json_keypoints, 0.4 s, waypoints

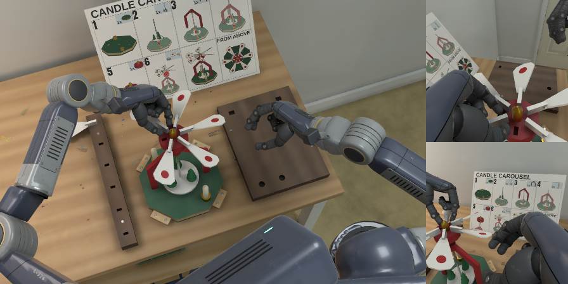R 430 -163 266, 10 67 -74, 99 0 14, 29, tips 15 25 124, 24 69 125, 6 69 125, -10 40 66, -21 39 59. L 537 14 229, -44 -29 -85, -55 84 0, 6, tips 15 -31 124, 15 -61 126, 6 -43 74, -10 -40 66, -22 -40 58. Base. Camera -37 88 1307, 42 -14 -90, -32 -95 -1
{"right": {"points": [418.0, -243.0, 353.9, 405.9, -162.7, 262.2, 454.8, -162.8, 268.9], "thumb": [15.1, 24.6, 124.3], "index": [24.1, 69.0, 125.5], "middle": [6.1, 69.0, 124.9], "ring": [-9.6, 40.2, 65.8], "little": [-20.9, 38.5, 59.1]}, "left": {"points": [590.3, 49.3, 330.7, 529.9, 25.0, 229.1, 544.2, 3.0, 229.2], "thumb": [15.1, -31.1, 124.3], "index": [15.5, -61.3, 125.5], "middle": [6.5, -43.4, 73.5], "ring": [-9.7, -40.3, 65.6], "little": [-21.9, -40.4, 58.2]}, "base": [0.0, 0.0, 0.000]}

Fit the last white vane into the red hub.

{"right": {"points": [417.9, -242.8, 354.0, 405.6, -162.6, 262.3, 454.8, -162.7, 269.0], "thumb": [15.3, 24.7, 124.3], "index": [24.0, 68.7, 125.4], "middle": [6.1, 69.1, 124.9], "ring": [-9.7, 40.1, 65.8], "little": [-20.8, 38.4, 58.2]}, "left": {"points": [590.7, 49.0, 341.1, 529.5, 25.9, 239.5, 545.4, 1.5, 239.6], "thumb": [15.1, -29.1, 124.3], "index": [15.4, -63.2, 125.5], "middle": [6.4, -43.5, 73.7], "ring": [-9.7, -40.3, 65.4], "little": [-21.0, -38.9, 59.6]}, "base": [0.1, 0.0, 0.000]}
